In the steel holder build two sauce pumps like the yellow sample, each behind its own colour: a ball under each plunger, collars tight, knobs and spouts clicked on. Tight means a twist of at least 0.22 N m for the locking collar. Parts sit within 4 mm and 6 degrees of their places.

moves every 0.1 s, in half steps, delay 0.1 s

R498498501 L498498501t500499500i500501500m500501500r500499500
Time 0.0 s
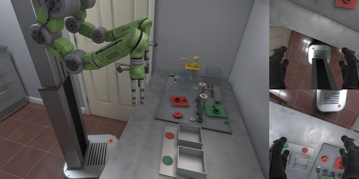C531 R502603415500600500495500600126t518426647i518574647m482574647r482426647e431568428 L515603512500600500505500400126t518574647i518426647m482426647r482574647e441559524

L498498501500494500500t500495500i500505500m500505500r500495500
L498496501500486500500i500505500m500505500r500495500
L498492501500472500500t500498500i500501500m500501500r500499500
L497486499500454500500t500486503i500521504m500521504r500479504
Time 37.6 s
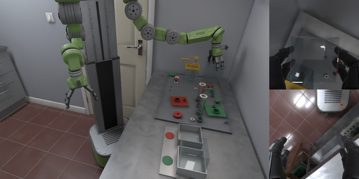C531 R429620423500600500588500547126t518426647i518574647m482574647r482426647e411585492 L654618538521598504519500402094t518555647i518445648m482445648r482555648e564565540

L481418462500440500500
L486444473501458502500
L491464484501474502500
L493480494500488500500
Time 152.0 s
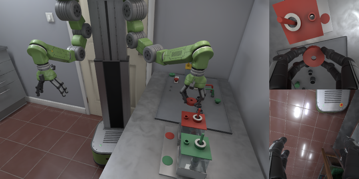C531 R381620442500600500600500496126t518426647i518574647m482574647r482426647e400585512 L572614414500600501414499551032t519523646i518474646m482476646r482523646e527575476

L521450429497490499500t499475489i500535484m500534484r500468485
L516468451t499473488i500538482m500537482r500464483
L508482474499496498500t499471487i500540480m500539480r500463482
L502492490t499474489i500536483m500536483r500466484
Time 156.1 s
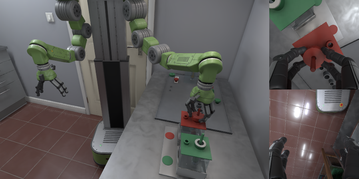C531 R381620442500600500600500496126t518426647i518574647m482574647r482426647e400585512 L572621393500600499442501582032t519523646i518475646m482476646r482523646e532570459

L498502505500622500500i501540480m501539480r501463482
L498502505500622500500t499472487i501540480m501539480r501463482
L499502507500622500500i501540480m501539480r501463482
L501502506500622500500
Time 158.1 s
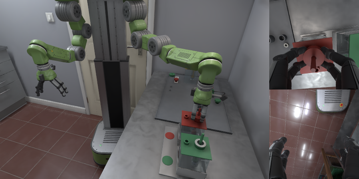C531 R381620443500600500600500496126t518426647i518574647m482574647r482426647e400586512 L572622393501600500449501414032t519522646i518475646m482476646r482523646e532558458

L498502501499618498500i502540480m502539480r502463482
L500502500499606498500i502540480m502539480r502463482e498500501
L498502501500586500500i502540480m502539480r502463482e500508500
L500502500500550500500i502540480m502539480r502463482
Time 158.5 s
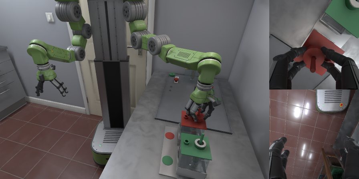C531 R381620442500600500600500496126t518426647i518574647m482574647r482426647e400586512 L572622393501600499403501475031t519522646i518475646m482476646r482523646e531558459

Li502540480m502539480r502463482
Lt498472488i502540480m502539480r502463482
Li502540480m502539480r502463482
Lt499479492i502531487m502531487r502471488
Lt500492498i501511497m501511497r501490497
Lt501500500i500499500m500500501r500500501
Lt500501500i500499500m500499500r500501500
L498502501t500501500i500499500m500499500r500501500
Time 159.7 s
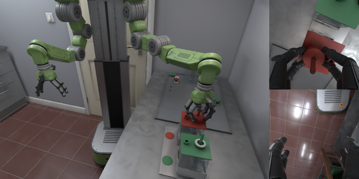C531 R381620442500600500600500496126t518426647i518574647m482574647r482426647e400586512 L572622392501600499401501490038t520526647i518472646m482472647r482526646e531559459

Li500498500m500497500r500505500
L499496503500494500500
L499492503501468502500
L499488503501438502500
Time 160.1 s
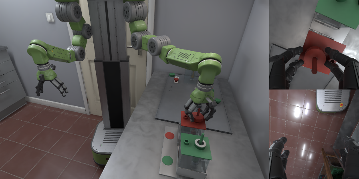C531 R381620442500600500600500496126t518426647i518574647m482574647r482426647e400586512 L572622392501600499401501488051t518533647i518466646m482466647r482533646e532559459

L499488503501408502500
L499494503500390500500r500500501
L499496503500380500500r500499500
L497498503500378500500r500499500
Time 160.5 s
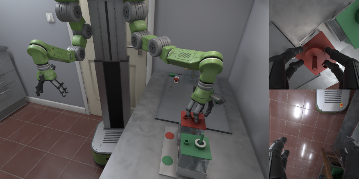C531 R381620442500600500600500496126t518426647i518574647m482574647r482426647e400586512 L572620392500600500424500435051t518533647i518466646m482466647r482534647e532560459

L498496501500378500500
L499498503500378500500
L499496503500378500500
L499496503500378500500
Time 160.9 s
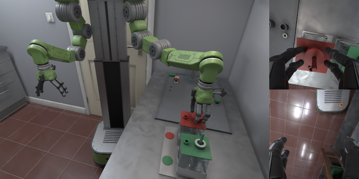C531 R381620442500600500600500496126t518426647i518574647m482574647r482426647e400586512 L572620392500600500500500400051t518533647i518466646m482466647r482534647e532564458

L498496501500378500500
L497498503500378500500
L499498503500378500500
L499496503500378500500
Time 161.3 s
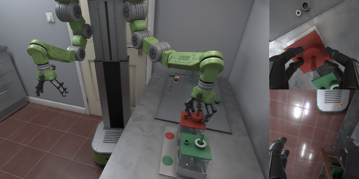C531 R381620442500600500600500496126t518426647i518574647m482574647r482426647e400586512 L572620392500600500569500428051t518533647i518466646m482466647r482534647e532567458

L499496503500378500500
L499498503500378500500
L499498503500378500500
L499496503500378500500
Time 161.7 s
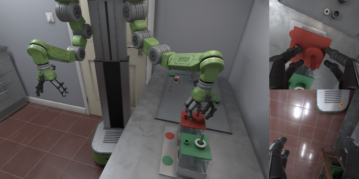C531 R381620442500600500600500496126t518426647i518574647m482574647r482426647e400586512 L572620393500600500600500507051t518533647i518466646m482466647r482534647e533570458

L496496502500378500500
L497496503500378500500
L499496503500378500500
L499496503500378500500
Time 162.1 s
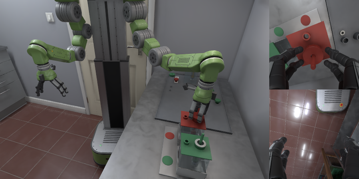C531 R381620442500600500600500496126t518426647i518574647m482574647r482426647e400586512 L572620393500600500550500587051t518533647i518466646m482466647r482534647e533573457

L499498503500380500500
L499496503499380498500
L499498503500378500500
L498498501498380501500
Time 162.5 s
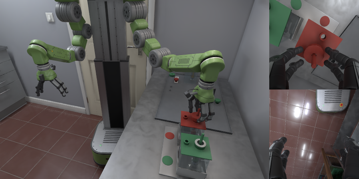C531 R381620442500600500600500496126t518426647i518574647m482574647r482426647e400586512 L573620393500600500467500594051t518533647i518466646m482466647r482534647e533574457

L499502503499394498500
L497508503500416500500
L497504503500450500500
L499500503
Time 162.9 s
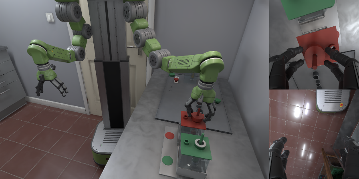C531 R381620442500600500600500496126t518426647i518574647m482574647r482426647e400586512 L573620393500600500415500552051t518533647i518466646m482466647r482534647e533576457

hold
hold
Lt500497500i500503500m500503500r500497500
Lt500491500i500508500m500509500r500492500
Lt500488500i500512500m500512500r500488500
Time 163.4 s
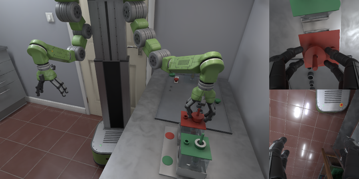C531 R381620442500600500600500496126t518426647i518574647m482574647r482426647e400586512 L573621393500600500408500539050t518533647i518467646m482467647r482533647e533576457

Lt500501500i500512500m500512500r500488500
Lt500496498i500505498m500505498r500495498
Lt500486495i500516494m500514494r500486494
Lt500478492i500524490m500523490r500475489
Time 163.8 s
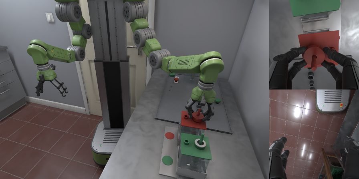C531 R381620442500600500600500496126t518426647i518574647m482574647r482426647e400586512 L573621393500600500408500539038t518528647i518474647m482476647r482525647e533576457

Lt500479493i500526490m500524491r500475490
hold
Li500526490
L499496503500504500500
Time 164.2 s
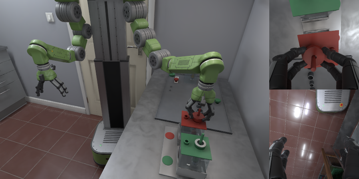C531 R381620442500600500600500496126t518426647i518574647m482574647r482426647e400586512 L573621393500600500408500539034t519525646i518474646m482477646r482523645e533576457

L499500503500530500500
L498504501500562500500
L498504501500592500500
L496502502500610500500t499478492i500530488m500527489r500473489
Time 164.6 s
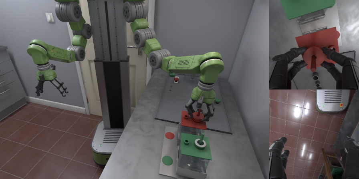C531 R381620442500600500600500496126t518426647i518574647m482574647r482426647e400586512 L573621393500600500418500558034t519525646i518475646m482477646r482523645e533576457

L497502503500620500500t499476490i500534485m500531486r500469486
L497502503500622500500t499473488i500537482m500534483r500466483
L497502503500622500500
L497502503500620500500r500467484
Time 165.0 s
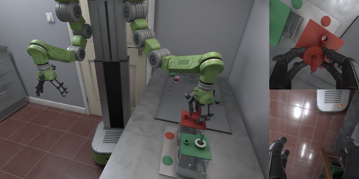C531 R381620442500600500600500496126t518426647i518574647m482574647r482426647e400586512 L573621392500600500486500599034t519524646i518474646m482477645r482523645e533575457

L497502503502620499500t499474489e500486500
L497502503502622499500
L497502503500622500500
L497502503500620500500
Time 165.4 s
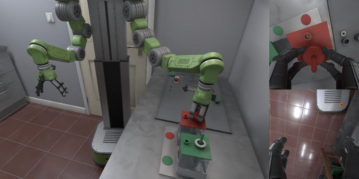C531 R381620442500600500600500496126t518426647i518574647m482574647r482426647e400585512 L573622392500600500557500582033t519524646i518474646m482477645r482522645e533573457

L498502505500620500500
L498502505500620500500
L498502505500620500500
L498502505499622498500
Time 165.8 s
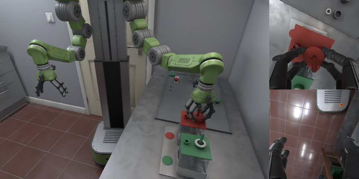C531 R381620442500600500600500496126t518426647i518574647m482574647r482426647e400585512 L572622392499600500599501510033t519524646i518475646m482477645r482522645e533571458

L500502504499622498500
L500502504500620500500
L500502504500620500500
L502502504500622500500
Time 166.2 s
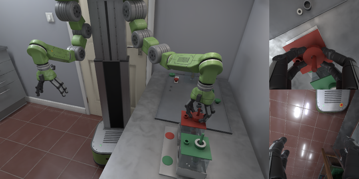C531 R381620442500600500600500496126t518426647i518574647m482574647r482426647e400585512 L572622393500600500565500424033t519524646i518475646m482477645r482522645e532569458

L501502502500622500500
L499502503500620500500
L499502503500620500500
L499502503500618500500
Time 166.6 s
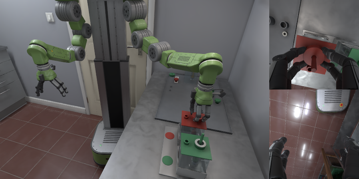C531 R381620442500600500600500496126t518426647i518574647m482574647r482426647e400585512 L572622393500600500485500401033t519524646i518475646m482477645r482522645e532566458

L499502503500604500500
L499502503498584501500
L500502500500550500500
Re499502498 Le499486498
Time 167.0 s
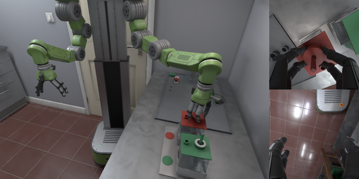C531 R381620442500600500600500496126t518426647i518574647m482574647r482426647e400585512 L572622393500600500422500437033t519524646i518475646m482477645r482522645e532564459

hold
hold
Lt499480493i501529488m501526490r501474490
Lt500493498i500511497m500510497r500491497
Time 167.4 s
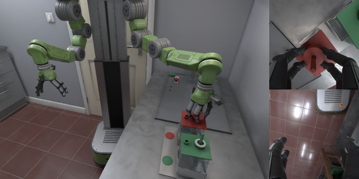C531 R381620442500600500600500496126t518426647i518574647m482574647r482426647e400586512 L572622393501600500417500444035t519525646i518474646m482476646r482523645e532562459

Lt500501500i500500501m500499500r500501500
Lt500501500i500499500
Lt500501500i500499500m500499500r500501500
Lt500502500i500499500m500499500r500501500
Lt500506500i500495500m500494500r500506500
L499498503t499507500i500493500m500492500r500508500
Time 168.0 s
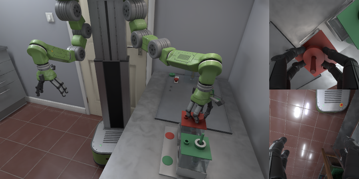C531 R381620442500600500600500496126t518426647i518574647m482574647r482426647e400586512 L572622393500600500417501444040t519527646i518471646m482474646r482526645e532562458

Lt499504501i500495501m500493501r500507501
Li500498501m500497501
L497496503498496501500r500501501
L496492502498468501500t500501500i500501500
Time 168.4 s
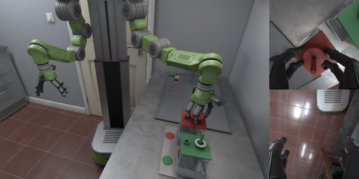C531 R381620442500600500600500496126t518426647i518574647m482574647r482426647e400586512 L572622393500600500417500444051t518533647i518466647m482466647r482533646e532562459

L498488501500436500500
L498488501502408499500
L499492503500390500500
L499498503500380500500
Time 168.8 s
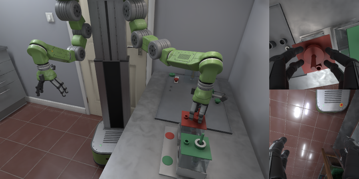C531 R381620442500600500600500496126t518426647i518574647m482574647r482426647e400586512 L572621393500600500454500411051t518534647i518466647m482467647r482533647e532563458

L499498503500378500500
L499496503500378500500
L499498503500378500500
L498498501500378500500
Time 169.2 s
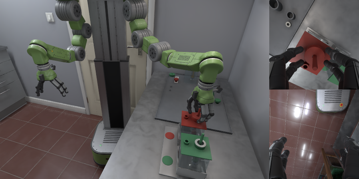C531 R381620442500600500600500496126t518426647i518574647m482574647r482426647e400586512 L572621393500600500538500408051t518534647i518466647m482467647r482533647e532566458

L498498501500378500500
L498496501500376500500
L497496503500378500500
L497496503500378500500
